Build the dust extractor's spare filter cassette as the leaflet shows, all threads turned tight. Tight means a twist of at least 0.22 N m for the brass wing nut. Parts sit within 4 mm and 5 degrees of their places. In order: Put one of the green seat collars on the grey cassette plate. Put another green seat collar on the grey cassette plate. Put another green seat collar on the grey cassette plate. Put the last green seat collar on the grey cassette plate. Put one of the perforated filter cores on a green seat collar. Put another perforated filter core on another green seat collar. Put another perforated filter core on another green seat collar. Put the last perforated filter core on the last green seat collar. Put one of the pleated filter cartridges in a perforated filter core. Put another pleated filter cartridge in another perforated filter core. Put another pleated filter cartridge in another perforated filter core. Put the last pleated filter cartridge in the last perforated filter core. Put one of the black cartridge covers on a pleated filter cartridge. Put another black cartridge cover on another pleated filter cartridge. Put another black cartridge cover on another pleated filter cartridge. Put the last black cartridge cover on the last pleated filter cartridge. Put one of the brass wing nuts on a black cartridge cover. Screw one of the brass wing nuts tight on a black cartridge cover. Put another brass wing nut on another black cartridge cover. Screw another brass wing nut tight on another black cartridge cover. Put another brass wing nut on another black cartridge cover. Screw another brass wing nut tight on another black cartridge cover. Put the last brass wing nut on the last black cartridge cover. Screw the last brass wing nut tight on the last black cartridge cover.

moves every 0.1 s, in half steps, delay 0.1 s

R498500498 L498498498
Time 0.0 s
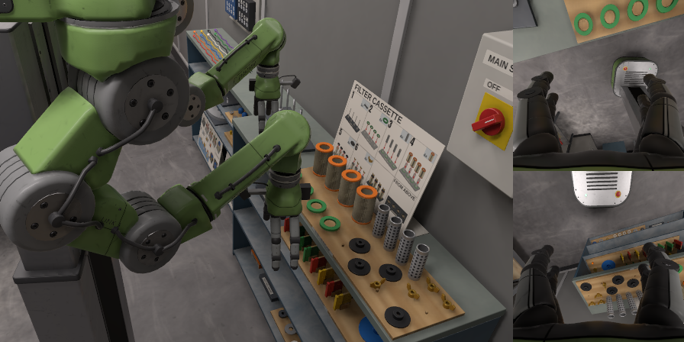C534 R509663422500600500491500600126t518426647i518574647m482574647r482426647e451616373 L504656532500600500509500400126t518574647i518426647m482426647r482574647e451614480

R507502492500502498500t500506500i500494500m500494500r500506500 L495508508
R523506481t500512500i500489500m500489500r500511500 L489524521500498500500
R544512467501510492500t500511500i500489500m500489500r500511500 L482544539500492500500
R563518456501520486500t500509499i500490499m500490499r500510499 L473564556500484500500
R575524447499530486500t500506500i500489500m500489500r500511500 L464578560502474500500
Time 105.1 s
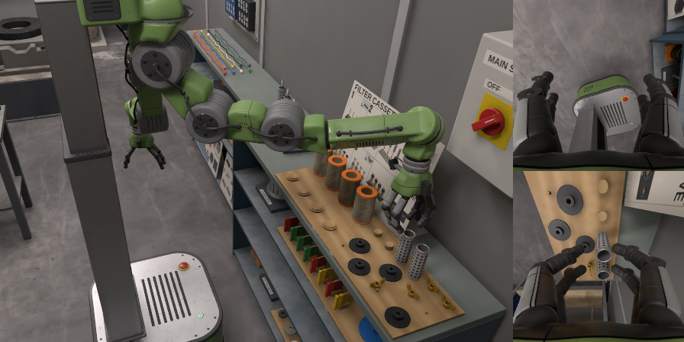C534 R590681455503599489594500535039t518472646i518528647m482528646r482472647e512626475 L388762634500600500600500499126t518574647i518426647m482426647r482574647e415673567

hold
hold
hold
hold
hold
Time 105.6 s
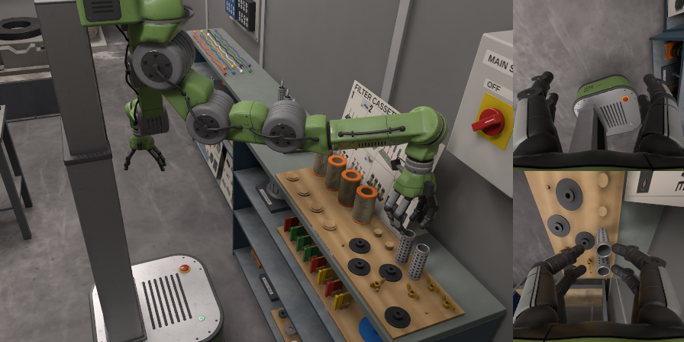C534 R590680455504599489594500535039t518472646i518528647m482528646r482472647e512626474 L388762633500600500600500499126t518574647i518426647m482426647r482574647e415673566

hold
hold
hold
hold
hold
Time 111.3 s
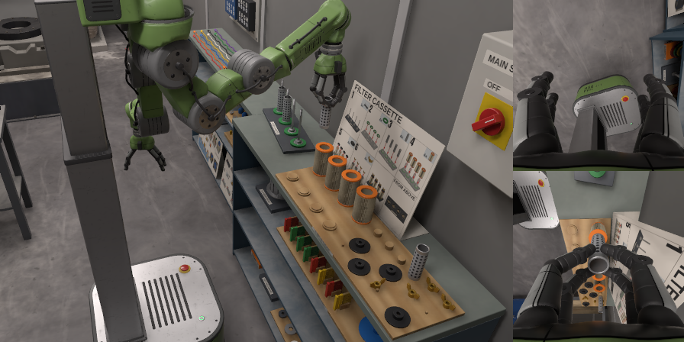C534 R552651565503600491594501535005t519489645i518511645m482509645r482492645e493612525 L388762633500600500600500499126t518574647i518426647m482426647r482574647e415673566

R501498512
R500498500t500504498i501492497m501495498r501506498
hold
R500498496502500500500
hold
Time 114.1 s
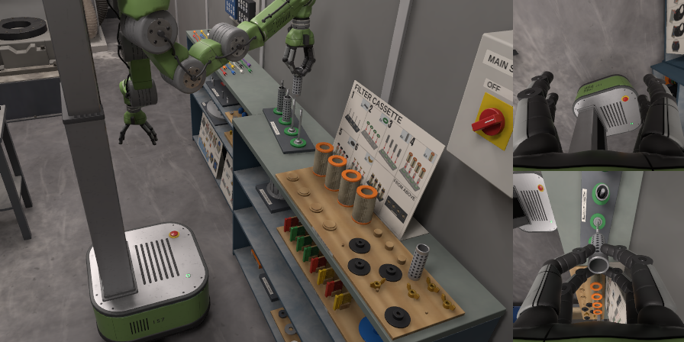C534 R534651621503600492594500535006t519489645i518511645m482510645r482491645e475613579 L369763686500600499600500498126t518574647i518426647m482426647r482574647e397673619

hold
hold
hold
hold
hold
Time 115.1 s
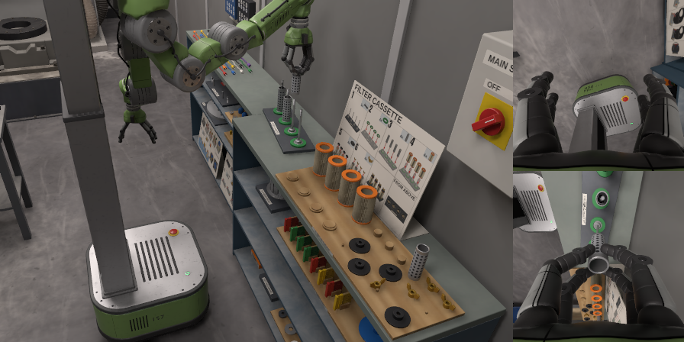C534 R534651621503600493594500535006t519489645i518511645m482510645r482491645e475613579 L369762687500600500600500498126t518574647i518426647m482426647r482574647e397673620

hold
hold
hold
R498514494
R496534492e496522494
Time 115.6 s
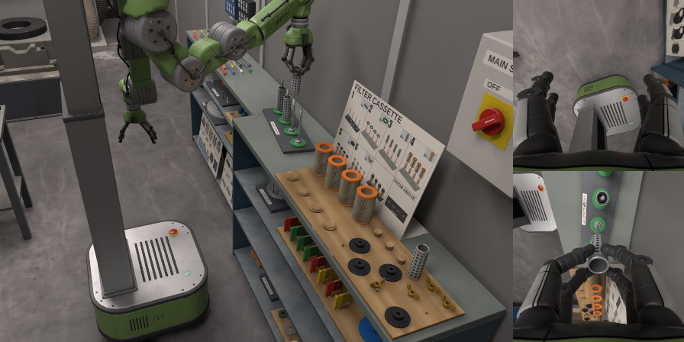C534 R534651621503600493594500535006t519489645i518511645m482510645r482491645e475613579 L369762687500600500600500498126t518574647i518426647m482426647r482574647e397673620

R496562492e492532493
R498580496500500498500e492546495 Le500500500
R500596498i501492496m501495498r501507496
R500598498t499506498i501491496m501493498r501509496
R498592498t499507497i501489495m501491497r501510495
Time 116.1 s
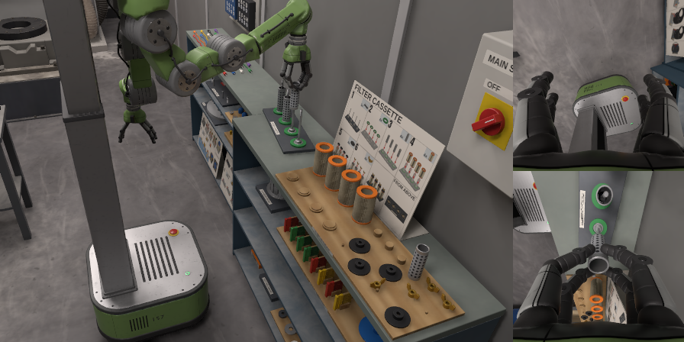C534 R534670620503600492594500535006t518489645i518511645m482510645r482491645e473626578 L369762687500600500600500498126t518574647i518426647m482426647r482574647e397673620

R498578498t500507496i500487494m500488494r500512494
R498556498t500507497
R498534496t500508497i500486494m500487494r500513495
R498520498
R498516498t500505499i500491497m500493498r500508498
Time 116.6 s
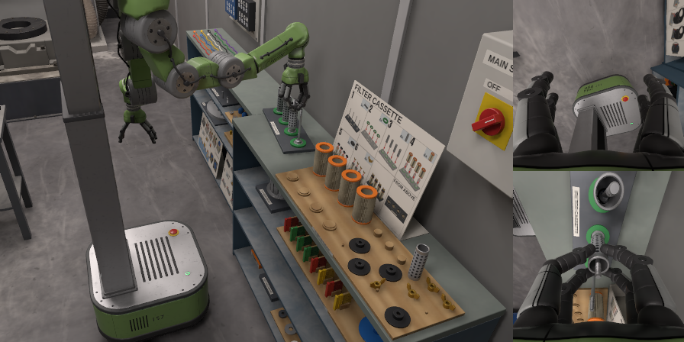C534 R534686620503600492594500535005t519489645i518511645m482508644r482492645e472635577 L369762687500600500600500498126t518574647i518426647m482426647r482574647e397673620

R500508498r500508497
hold
Rr500509496
hold
Rt499504498i500493497m500494497r500507497
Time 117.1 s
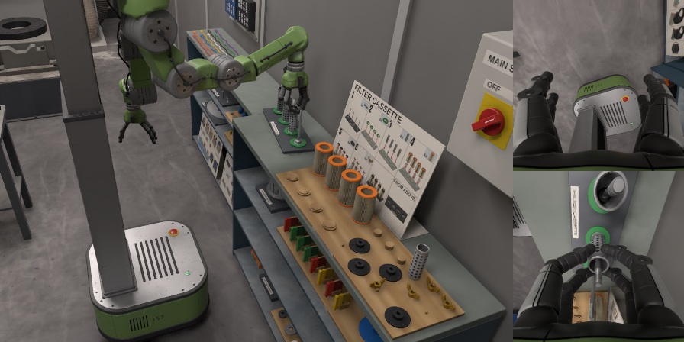C534 R534688620503600492594499535006t519489646i518511646m482509645r482491645e472636577 L369762687500600500600500498126t518574647i518426647m482426647r482574647e397673620

R498500498t500501499i500498499m500498499r500502499
Rt500499500i500501500m500501500r500499500
R498502498t500499500i500501500m500501500r500499500
Rt500498500i500502500m500502500r500498500
Rt500497500i500502500m500502500r500498500
R500496498t500494500i500506500m500507500r500492500
R500478498t499488500i500513500m500515500r500485500
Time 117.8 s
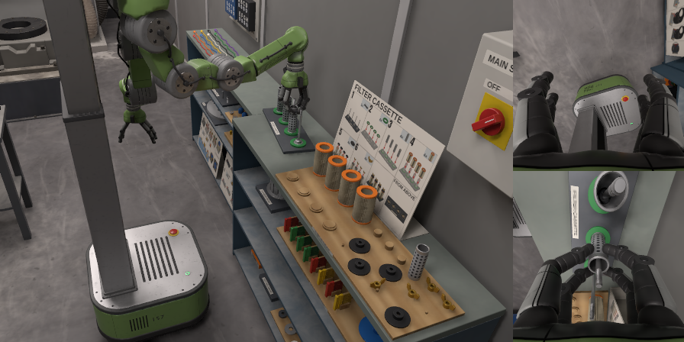C534 R534688620504600492594499535012t519486646i518514646m482512645r482488646e472636577 L369762687500600500600500498126t518574647i518426647m482426647r482574647e397673620

R500454496t499488501i500516500m500517501r500483501
R501430488i500510501m500511501r500489501
R504418474500498500500
R514430443498492500500t500498500r500499500
R523454414498486500500t500499500
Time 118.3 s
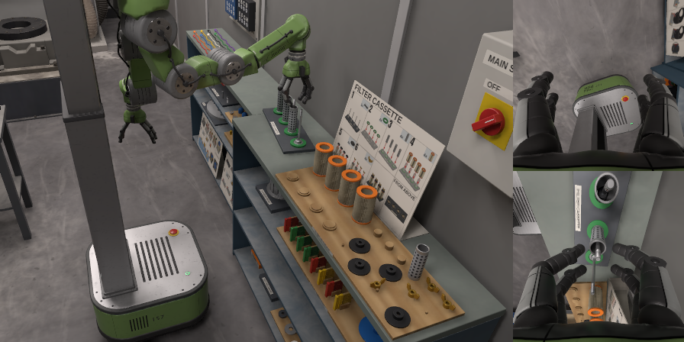C534 R535674617504600493593499536040t518473647i518529647m482527646r482472647e472629575 L369762687500600500600500498126t518574647i518426647m482426647r482574647e397673620

R529478394498482502500
R531496386498478502500
R531508384498476500500e498504444
R531510386498476500500e497502446 Le498496502
R529510388498476500500e501504450
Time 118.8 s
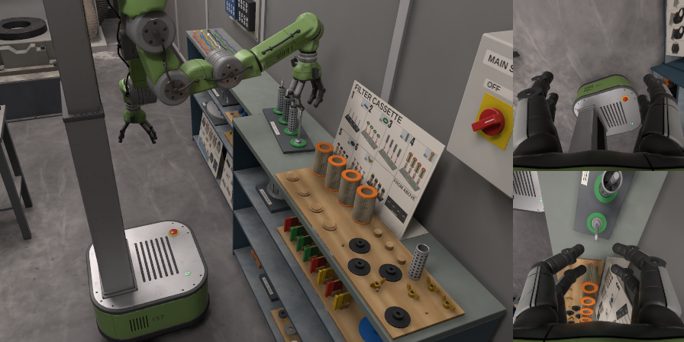C534 R542671590505600493585499553040t518472647i518529647m482528646r482472646e472628560 L369762687500600500600500498126t518574647i518426647m482426647r482574647e396673620

R529512388498476500500e505508454
R531510390498476498500e503504456 Le500502500
R531510388498476498500
R529510388498476498500
R529508388498476498500
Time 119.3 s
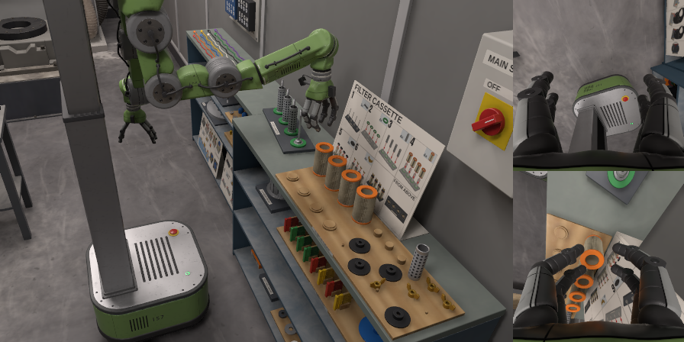C534 R551674561507600494571499570040t518472647i518529647m482528646r482472646e473630548 L369762687500600500600500498126t518574647i518426647m482426647r482574647e396673620

R531508390498476500500
R531508390498476500500
R531510388498476498500
R529510388498476496500e519488455 Le500502500
R529508390498476498500
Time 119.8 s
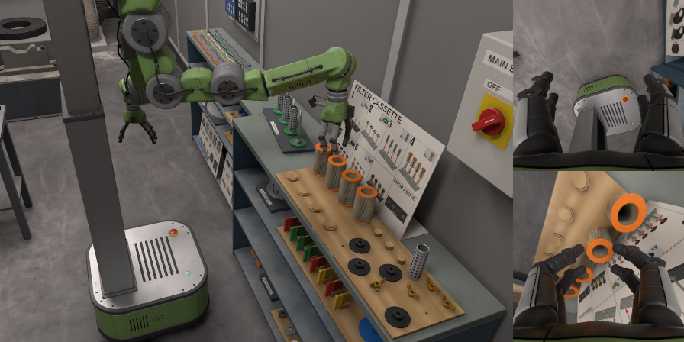C534 R559677532509599495554500584040t518472647i518529647m482528646r482472646e478628537 L369762687500600500600500498126t518574647i518426647m482426647r482574647e396673620

R529508390500476498500
R531508390500478498500
R529508392498480498500
R526508402498486496500
R521506419500492496500
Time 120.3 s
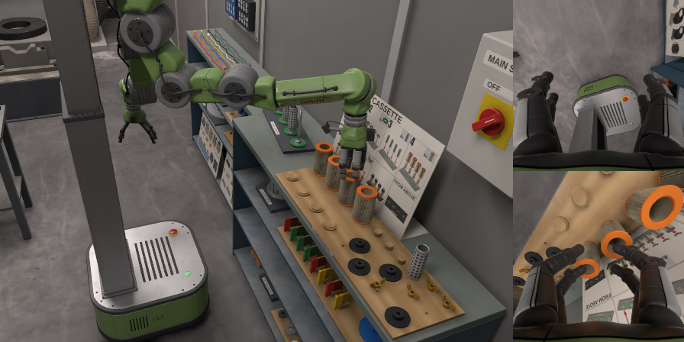C534 R566679506510599496538500593040t518472647i518529647m482528646r482472646e485624526 L369762687500600500600500498126t518574647i518426647m482426647r482574647e396673620

R514502443500496498500
R510500465e513498483
R503498486498500498500e506508494
Le500498500
R498496502
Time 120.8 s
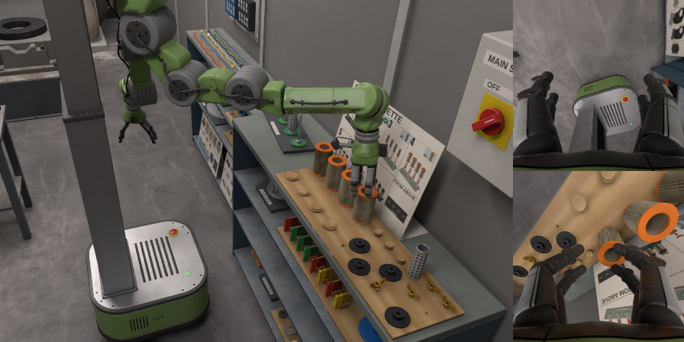C534 R570681492511599497534500594040t518472647i518529647m482528646r482472646e490622518 L369762686500600500600500499126t518574647i518426647m482426647r482574647e397674619

hold
hold
B500494500
B501484500
B502471501
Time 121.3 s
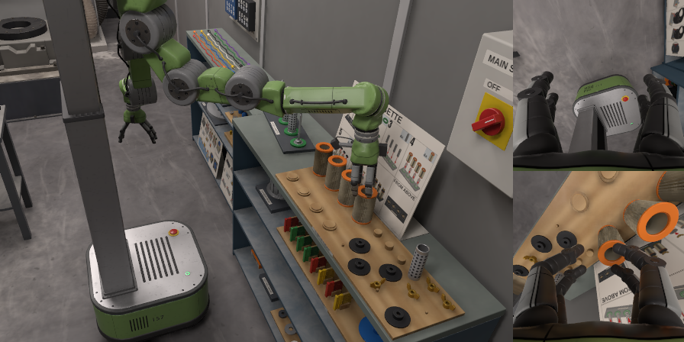C534 R570680492511599496534500594040t518472647i518529647m482528646r482472646e490622518 L369762686500600500600500498126t518574647i518426647m482426647r482574647e397673619

B503460501
B504451501
B505445500
B505441500
B504441501
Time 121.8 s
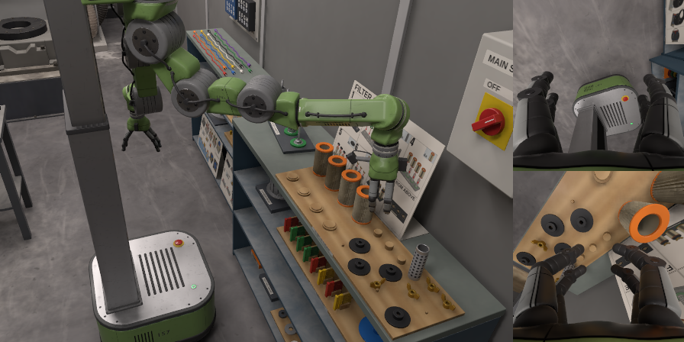C534 R581680470511599496534500594040t518472647i518529647m482528646r482472646e502622493 L380762664500600500600500499126t518574647i518426647m482426647r482574647e408673594

B504443501
B504447501
B504453501
B503462501
B502473500
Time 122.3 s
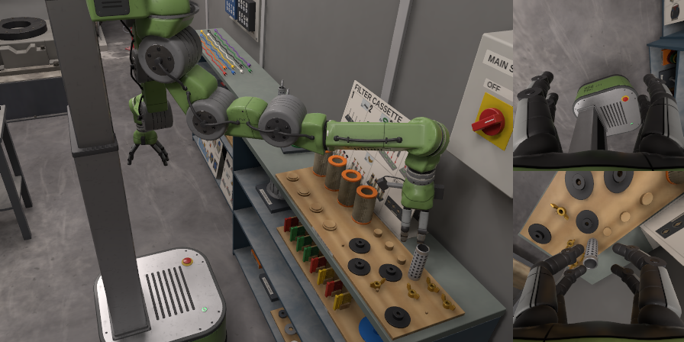C534 R593681445511599496533500594040t518472647i518529647m482528646r482472646e513622470 L391762638500600500600500499126t518574647i518426647m482426647r482574647e419674571

B501485500
hold
hold
hold
hold
